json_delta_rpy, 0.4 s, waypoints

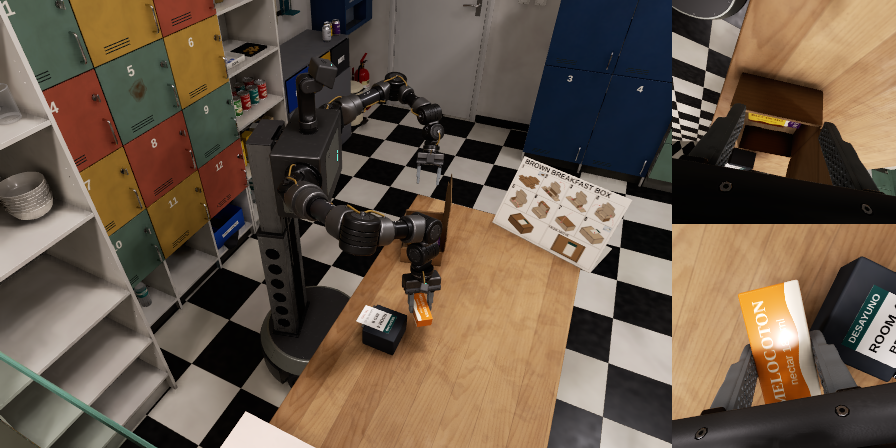R 500 -442 137, 5 -20 -98, -94 -35 2, 48. L 487 248 145, 0 -58 -81, 100 1 0, 70. Base. Camera 474 -1444 1305, -18 75 -64, 98 20 -3

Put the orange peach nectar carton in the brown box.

{"right": {"position": {"x": -14.1, "y": 154.4, "z": 2.4}, "rotation": {"roll": 1.7, "pitch": -1.8, "yaw": 27.2}, "grip": 0.41}, "left": {"position": {"x": -0.5, "y": -0.2, "z": 0.2}}}
